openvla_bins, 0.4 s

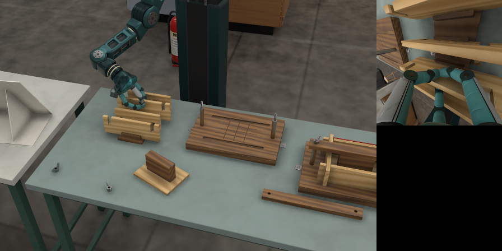R -181 -79 1773, 54 74 41, -53 -7 84, 5, tips 0 -6 147, 7 4 148, -16 9 152. Base. Camera 1133, -3 -77 -64

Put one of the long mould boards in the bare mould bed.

127 96 101 128 128 128 24 127 128 129 127 129 127 129 128 127 128 128 128
